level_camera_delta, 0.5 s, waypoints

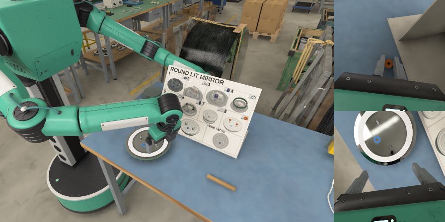R -33 570 506, -15 97 21, 78 -1 63, 110. L 280 670 774, 39 71 -58, -83 0 -55, 21. Base. Camera 686, -1 63 77, 100 2 0

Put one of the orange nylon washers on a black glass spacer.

R500500500 L465316511504513502479 B500500500
